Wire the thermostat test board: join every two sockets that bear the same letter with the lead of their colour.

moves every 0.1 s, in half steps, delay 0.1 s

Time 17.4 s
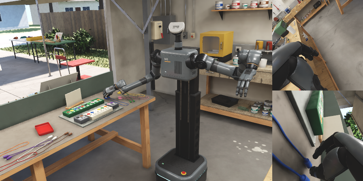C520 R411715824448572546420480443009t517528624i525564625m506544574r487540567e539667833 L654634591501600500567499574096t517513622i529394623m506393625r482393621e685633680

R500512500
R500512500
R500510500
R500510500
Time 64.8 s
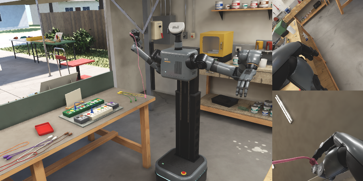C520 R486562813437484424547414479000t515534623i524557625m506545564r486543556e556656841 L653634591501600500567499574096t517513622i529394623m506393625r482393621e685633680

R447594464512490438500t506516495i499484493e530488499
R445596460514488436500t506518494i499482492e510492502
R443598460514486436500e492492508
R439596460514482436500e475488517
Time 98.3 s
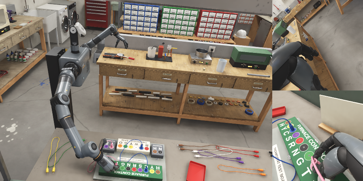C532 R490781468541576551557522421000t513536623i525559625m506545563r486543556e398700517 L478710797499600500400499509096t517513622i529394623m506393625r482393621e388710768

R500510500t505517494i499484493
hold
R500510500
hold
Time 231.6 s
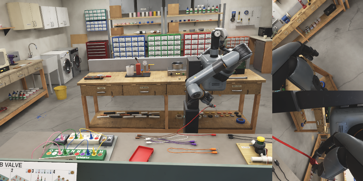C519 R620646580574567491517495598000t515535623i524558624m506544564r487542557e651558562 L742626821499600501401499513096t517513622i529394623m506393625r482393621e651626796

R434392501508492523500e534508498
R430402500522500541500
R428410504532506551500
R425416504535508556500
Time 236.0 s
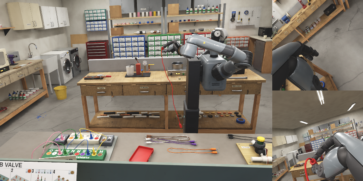C519 R540553586427539556537453580000t515535623i524558625m506545563r486543557e652568555 L742626821499600500401499513096t517513622i529394623m506393625r482393621e651626796

hold
hold
hold
hold
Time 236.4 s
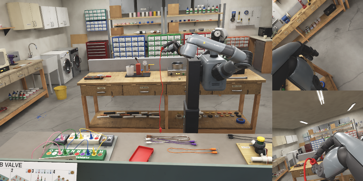C519 R540553586427539556537453580000t515535623i524558624m506545563r486543557e652568555 L742626821499600501401499513096t517513622i529394623m506393625r482393621e651626796

hold
hold
hold
hold
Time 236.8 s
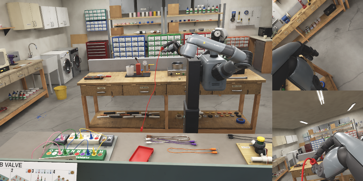C519 R540553586427539556537453580000t515535623i524558625m506545563r486543557e652568555 L742626821499600500401499513096t517513622i529394623m506393625r482393621e651626796

hold
hold
hold
hold
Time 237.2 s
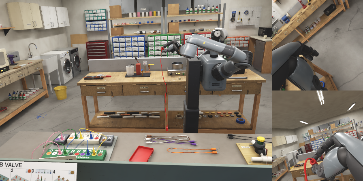C519 R540553586427539556537453580000t515535623i524558625m506545563r486543557e652568555 L742626821499600500401499513096t517513622i529394623m506393625r482393621e651626796

hold
hold
hold
hold
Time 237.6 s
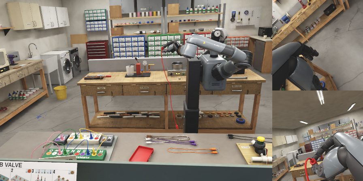C519 R540553586427539556537453580000t515535623i524558625m506545563r486543557e652568555 L742626821499600500401499513096t517513622i529394623m506393625r482393621e651626796

hold
hold
hold
hold
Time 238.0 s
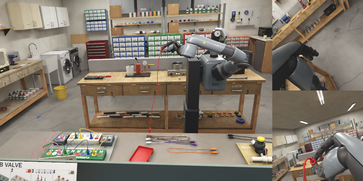C519 R540553586427539556537453580000t515535623i524558625m506545563r486543557e652568555 L742626821499600500401499513096t517513622i529394623m506393625r482393621e651626796

hold
hold
hold
hold
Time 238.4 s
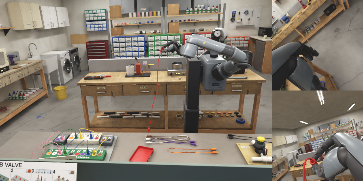C519 R540553586427539556537453580000t515535623i524558625m506545563r486543557e652568555 L742626821499600500401499513096t517513622i529394623m506393625r482393621e651626796

hold
hold
hold
hold
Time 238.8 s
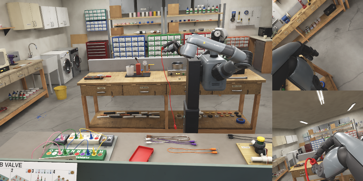C519 R540553586427539556537453580000t515535623i524558625m506545563r486543557e652568555 L742626821499600500401499513096t517513622i529394623m506393625r482393621e651626796

hold
hold
hold
Rt507518494
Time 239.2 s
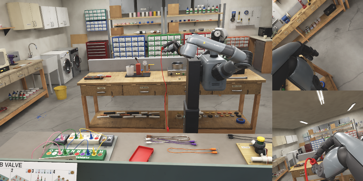C519 R540553586427539556537453580000t515535623i524558625m506545563r486543557e652568555 L742626821499600500401499513096t517513622i529394623m506393625r482393621e651626796

hold
hold
hold
hold
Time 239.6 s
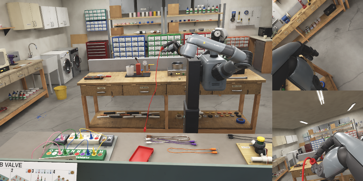C519 R540553586427539556537453580000t516535623i524558625m506545563r486543557e652568555 L742626821499600500401499513096t517513622i529394623m506393625r482393621e651626796

hold
hold
hold
hold
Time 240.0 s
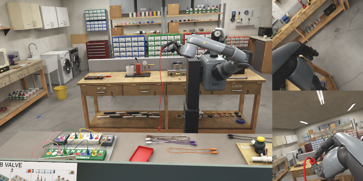C519 R540553586427539556537453580000t516535623i525558625m506545563r486543557e652568555 L742626821499600500401499513096t517513622i529394623m506393625r482393621e651626796

hold
hold
hold
hold
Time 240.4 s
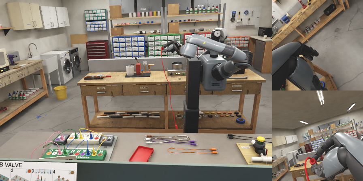C519 R540553586427539556537453580000t516535623i525558625m506545563r486543557e652568555 L742626821499600500401499513096t517513622i529394623m506393625r482393621e651626796

hold
hold
hold
hold
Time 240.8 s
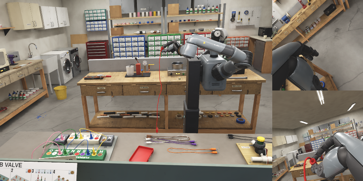C519 R540553586427539556537453580000t517535623i525558625m506545563r486543557e652568555 L742626821499600500401499513096t517513622i529394623m506393625r482393621e651626796

hold
hold
hold
hold
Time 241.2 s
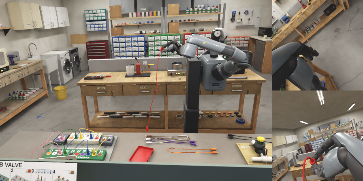C519 R540553586427539556537453580000t517535623i525558625m506545563r486543557e652568555 L742626821499600500401499513096t517513622i529394623m506393625r482393621e651626796

hold
hold
hold
hold
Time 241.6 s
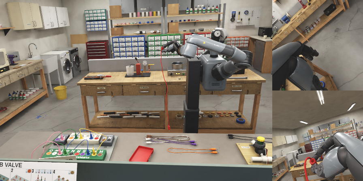C519 R540553586427539556537453580000t517535623i525558625m506545563r486543557e652568555 L742626821499600500401499513096t517513622i529394623m506393625r482393621e651626796

Rt505518494i499484493
hold
hold
hold
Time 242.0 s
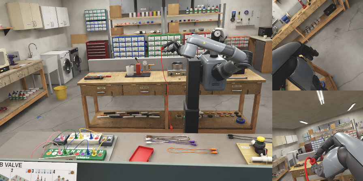C519 R540553586427539556537453580000t516535623i525558625m506545563r486543557e652568555 L742626821499600500401499513096t517513622i529394623m506393625r482393621e651626796

hold
hold
hold
hold
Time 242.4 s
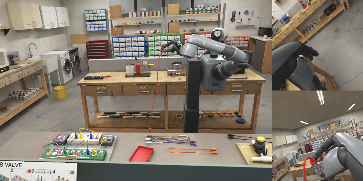C519 R540553586427539556537453580000t516535623i525558625m506545563r486543557e652568555 L742626821499600500401499513096t517513622i529394623m506393625r482393621e651626796

hold
hold
hold
hold
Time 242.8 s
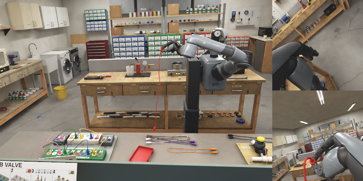C519 R540553586427539556537453580000t516535623i525558625m506545563r486543557e652568555 L742626821499600500401499513096t517513622i529394623m506393625r482393621e651626796

hold
hold
hold
hold
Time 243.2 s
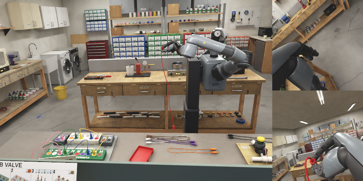C519 R540553586427539556537453580000t516535623i525558625m506545563r486543557e652568555 L742626821499600500401499513096t517513622i529394623m506393625r482393621e651626796

hold
Rt504518493
hold
hold
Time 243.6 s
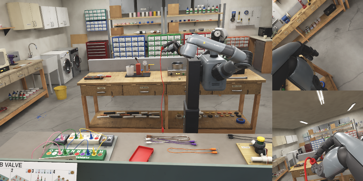C519 R540553586427539556537453580000t516535623i525558625m506545563r486543557e652568555 L742626821499600500401499513096t517513622i529394623m506393625r482393621e651626796

hold
hold
hold
hold
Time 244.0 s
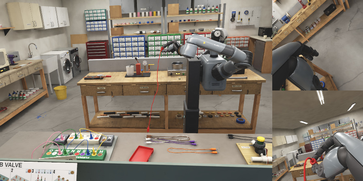C519 R540553586427539556537453580000t515536623i525559625m506545563r486543557e652568555 L742626821499600500401499513096t517513622i529394623m506393625r482393621e651626796

hold
hold
hold
hold
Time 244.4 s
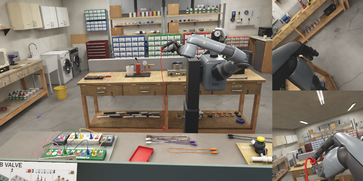C519 R540553586427539556537453580000t515536623i525559625m506545563r486543557e652568555 L742626821499600500401499513096t517513622i529394623m506393625r482393621e651626796

hold
hold
hold
hold
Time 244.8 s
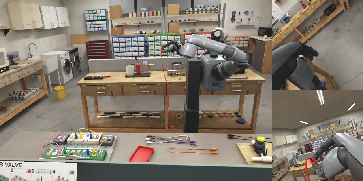C519 R540553586427539556537453580000t515536623i525559625m506545563r486543557e652568555 L742626821499600500401499513096t517513622i529394623m506393625r482393621e651626796

hold
hold
hold
hold
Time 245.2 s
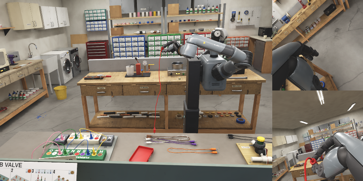C519 R540553586427539556537453580000t515536623i525559625m506545563r486543557e652568555 L742626821499600500401499513096t517513622i529394623m506393625r482393621e651626796

hold
hold
hold
hold
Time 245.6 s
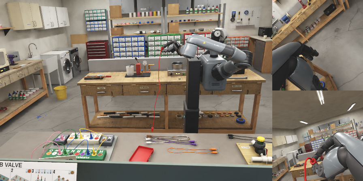C519 R540553586427539556537453580000t515536623i525559625m506545563r486543557e652568555 L742626821499600500401499513096t517513622i529394623m506393625r482393621e651626796

hold
hold
hold
hold
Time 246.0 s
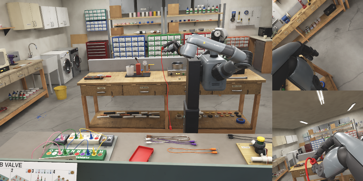C519 R540553586427539556537453580000t515536623i525559625m506545563r486543557e652568555 L742626821499600500401499513096t517513622i529394623m506393625r482393621e651626796

Rt506517494
hold
hold
hold
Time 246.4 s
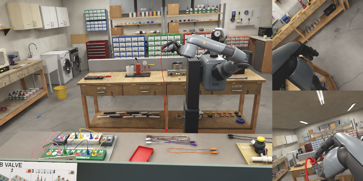C519 R540553586427539556537453580000t515536623i525559625m506545563r486543557e652568555 L742626821499600500401499513096t517513622i529394623m506393625r482393621e651626796

hold
hold
hold
hold
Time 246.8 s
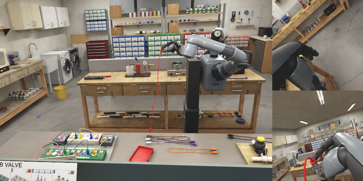C519 R540553586427539556537453580000t516536623i525559625m506545563r486543557e652568555 L742626821499600500401499513096t517513622i529394623m506393625r482393621e651626796

hold
hold
hold
hold
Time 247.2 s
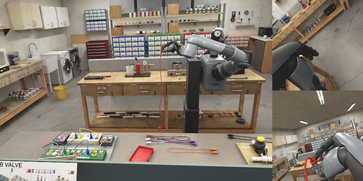C519 R540553586427539556537453580000t516536623i525559625m506545563r486543557e652568555 L742626821499600500401499513096t517513622i529394623m506393625r482393621e651626796

hold
hold
hold
hold
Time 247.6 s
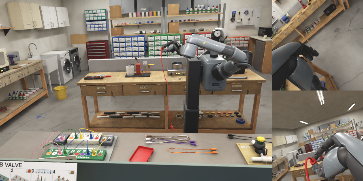C519 R540553586427539556537453580000t516536623i525559625m506545563r486543557e652568555 L742626821499600500401499513096t517513622i529394623m506393625r482393621e651626796

hold
hold
hold
hold
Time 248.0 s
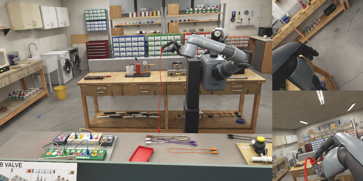C519 R540553586427539556537453580000t516536623i525559625m506545563r486543557e652568555 L742626821499600500401499513096t517513622i529394623m506393625r482393621e651626796

hold
hold
hold
hold
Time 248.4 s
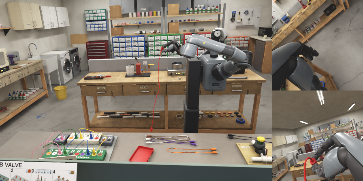C519 R540553586427539556537453580000t516536623i525559625m506545563r486543557e652568555 L742626821499600500401499513096t517513622i529394623m506393625r482393621e651626796

hold
hold
hold
hold
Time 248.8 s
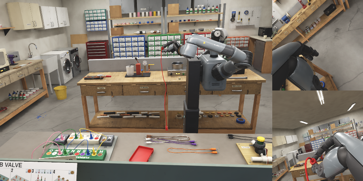C519 R540553586427539556537453580000t516536623i525559625m506545563r486543557e652568555 L742626821499600500401499513096t517513622i529394623m506393625r482393621e651626796

hold
hold
hold
hold
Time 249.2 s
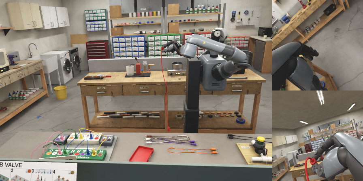C519 R540553586427539556537453580000t516536623i525559625m506545563r486543557e652568555 L742626821499600500401499513096t517513622i529394623m506393625r482393621e651626796

hold
hold
hold
hold
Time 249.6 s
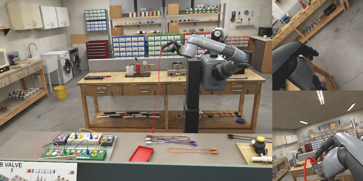C519 R540553586427539556537453580000t516536623i525559625m506545563r486543557e652568555 L742626821499600500401499513096t517513622i529394623m506393625r482393621e651626796

hold
hold
hold
hold
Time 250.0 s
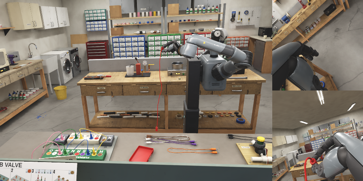C519 R540553586427539556537453580000t516536623i525559625m506545563r486543557e652568555 L742626821499600500401499513096t517513622i529394623m506393625r482393621e651626796

hold
hold
hold
hold
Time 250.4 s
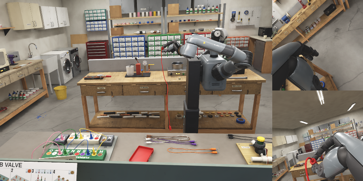C519 R540553586427539556537453580000t516536623i525559625m506545563r486543557e652568555 L742626821499600500401499513096t517513622i529394623m506393625r482393621e651626796

hold
hold
hold
hold
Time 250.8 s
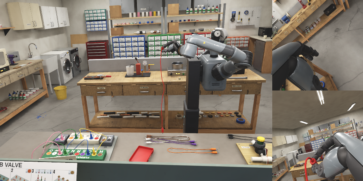C519 R540553586427539556537453580000t516536623i525559625m506545563r486543557e652568555 L742626821499600500401499513096t517513622i529394623m506393625r482393621e651626796

hold
hold
hold
hold
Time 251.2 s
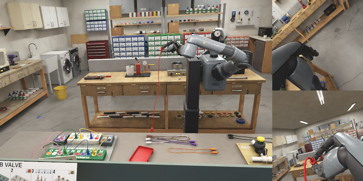C519 R540553586427539556537453580000t516536623i525559625m506545563r486543557e652568555 L742626821499600500401499513096t517513622i529394623m506393625r482393621e651626796

hold
hold
hold
hold
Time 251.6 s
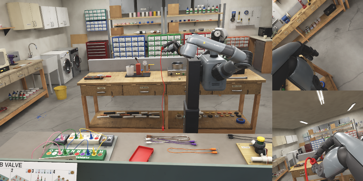C519 R540553586427539556537453580000t516536623i525559625m506545563r486543557e652568555 L742626821499600500401499513096t517513622i529394623m506393625r482393621e651626796

hold
hold
hold
hold
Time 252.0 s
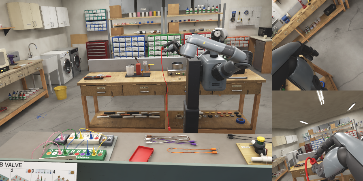C519 R540553586427539556537453580000t516536623i525559625m506545563r486543557e652568555 L742626821499600500401499513096t517513622i529394623m506393625r482393621e651626796

hold
hold
hold
hold
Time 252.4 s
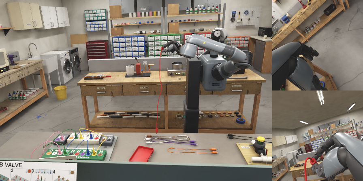C519 R540553586427539556537453580000t516536623i525559625m506545563r486543557e652568555 L742626821499600500401499513096t517513622i529394623m506393625r482393621e651626796

hold
hold
hold
hold
